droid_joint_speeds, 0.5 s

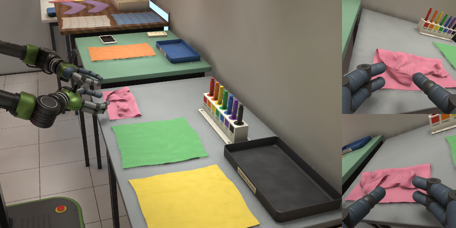R joints 2 -38 101 101 -62 -3, 348 -83 64, 88 33 -33, 24 -93 -29, 38, tips 0 -28 145, 12 27 147, -12 26 147. L joints 7 -37 103 93 -66 2, 357 90 63, 87 -35 -36, -27 -93 24, 38, tips 0 28 146, 12 -27 146, -12 -27 147. Torso joints 680. Base. Camera 217 -1310 634, 26 85 -46, 95 -30 0

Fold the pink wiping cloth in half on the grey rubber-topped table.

[0.05, 0.05, 0.31, -0.56, -0.08, 1.03, 0.70, 0.000, 0.000, 0.000, 0.000, 0.000, 0.000, 0.000, 0.000, 0.000, -0.06, 0.07, 0.31, -0.51, -0.03, 1.04, 0.69, 0.000, 0.000, 0.000, 0.000, 0.000, 0.000, 0.000, 0.000, 0.000, 0.000, 0.000, 0.000, 0.000]
